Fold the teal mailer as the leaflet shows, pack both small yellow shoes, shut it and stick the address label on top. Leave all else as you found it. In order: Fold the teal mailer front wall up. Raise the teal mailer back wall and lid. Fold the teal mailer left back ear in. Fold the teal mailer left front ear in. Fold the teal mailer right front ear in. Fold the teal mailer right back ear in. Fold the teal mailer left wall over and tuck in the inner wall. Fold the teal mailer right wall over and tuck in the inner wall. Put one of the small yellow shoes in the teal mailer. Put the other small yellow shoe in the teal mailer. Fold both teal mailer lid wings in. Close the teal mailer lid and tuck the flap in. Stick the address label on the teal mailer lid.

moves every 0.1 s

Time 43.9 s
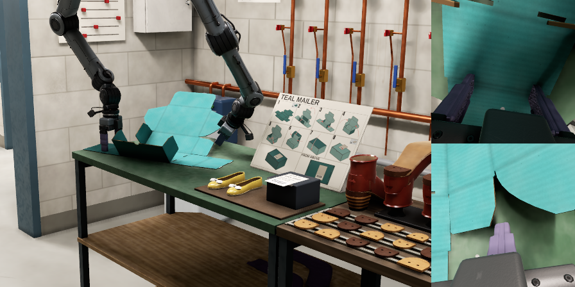C512 R502635861459574554545465582000e504526784 L393644875500600500453500412082e345517899

R500501499
R497505501
R494509504
R493511506
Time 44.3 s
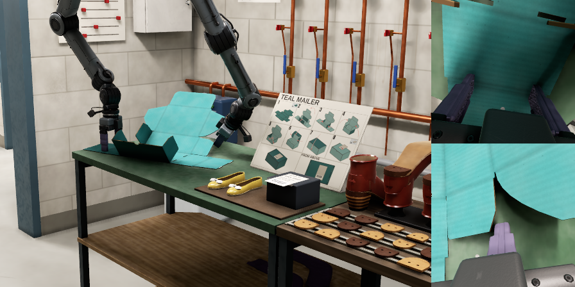C512 R500637863459574554545466582000e502525789 L393644875500600500453500412082e345517899

R495512505499501500500e490491537
R496510504e488494528
R496507500500500500500e491499511
R492507494e498504493
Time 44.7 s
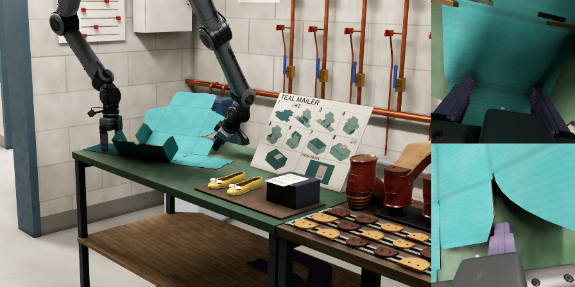C512 R499640866459574554546465582000e498523801 L393644875500600500453500412082e345517899

R489505483e509510465
R489501475e513514446
R491497471
R491494471
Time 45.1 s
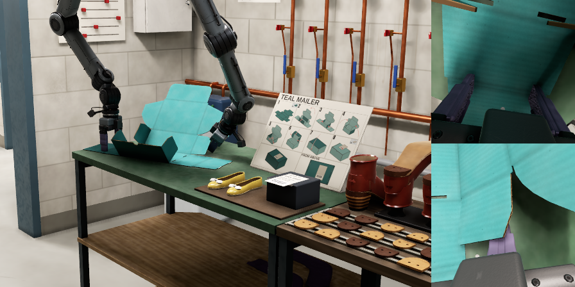C512 R494640856459574554546466582000e502527782 L393644875500600500452500412082e345517899

R485493468
R479489471
R476483478
R473481488
